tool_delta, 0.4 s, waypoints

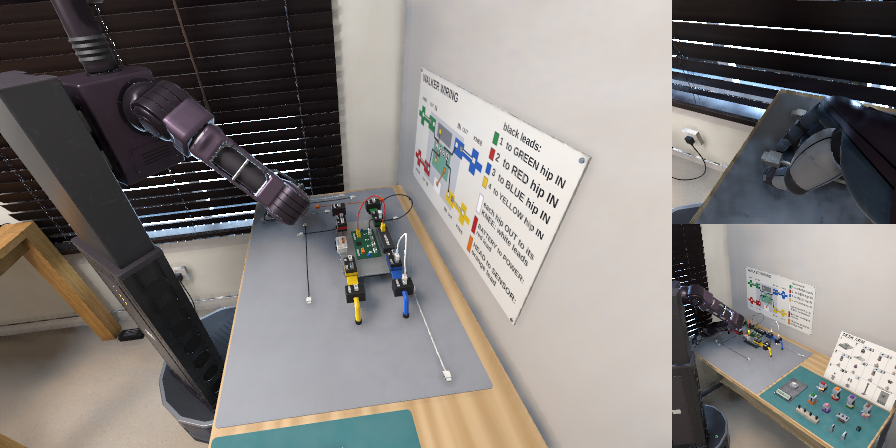R -309 635 916, -64 76 -7, -10 0 99, 12, tips 13 22 105, 13 56 105, 6 36 62, -8 34 56, -18 33 50. Base. Camera 646, -5 60 80, 100 8 0

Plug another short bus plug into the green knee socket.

R499500502500500500491t499506500i500495500m500500500r500500500l500500500 B500500500
